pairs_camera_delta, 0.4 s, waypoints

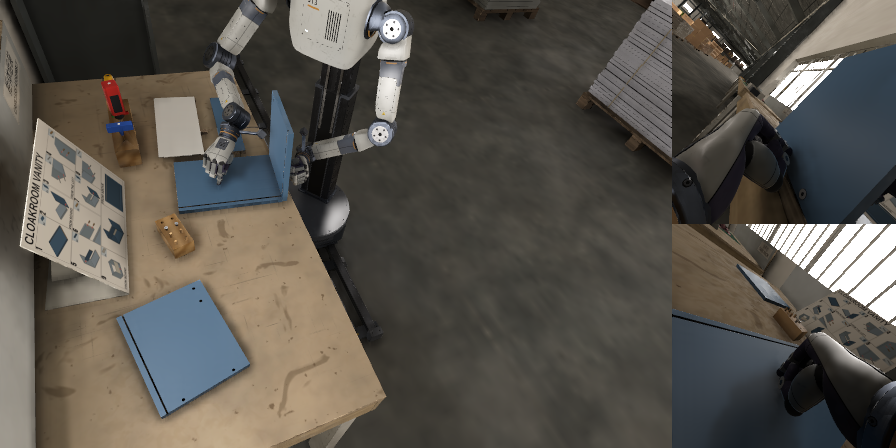R -386 -144 1363, -26 85 46, -19 42 -89, 0, tips 21 44 80, 16 53 126, 6 44 75, -10 41 66, -23 39 60. L -187 -179 1443, -73 36 -58, -68 -41 60, 0, tips 21 -44 80, 17 -47 124, 6 -44 75, -10 -40 66, -22 -39 60. Base. Camera 1888, 16 -63 -76

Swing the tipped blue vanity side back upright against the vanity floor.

R: position x=-1 y=+3 z=+3 rotation rx=+0.4 ry=+0.1 rz=+0.0 thumb thumb_x=+1 thumb_y=+1 thumb_z=+0 index index_x=+0 index_y=+0 index_z=-1 middle middle_x=+0 middle_y=-1 middle_z=+0 ring ring_x=+0 ring_y=+0 ring_z=+1 little little_x=+0 little_y=+0 little_z=+0 | L: position x=+0 y=+1 z=+0 rotation rx=+0.1 ry=+0.0 rz=+0.0 thumb thumb_x=+0 thumb_y=+0 thumb_z=+0 index index_x=-1 index_y=-6 index_z=+1 middle middle_x=+0 middle_y=+1 middle_z=+0 ring ring_x=+0 ring_y=+0 ring_z=+0 little little_x=+0 little_y=+0 little_z=+0 | base forward=+0 left=+0 turn_left=+0.0
